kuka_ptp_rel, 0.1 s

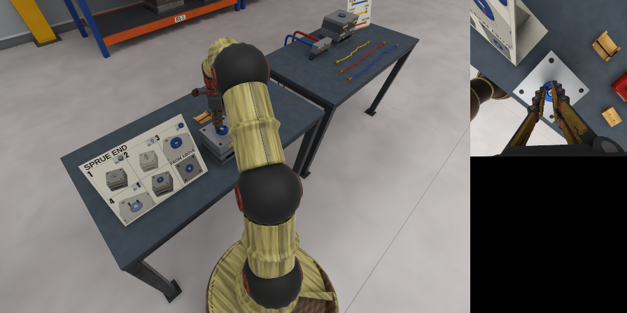R joints 35 26 25 73 1 55 105, 586 -382 190, 2 -1 -100, 65 -76 2, 13. Torso joints 244. Camera 27 130 909, 41 -46 -79, -75 -66 0

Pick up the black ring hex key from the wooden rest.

PTP_REL {A1 0.18, A2 0.20, A3 0.02, A4 -0.34, A5 0.74, A6 -0.84, A7 -7.90}
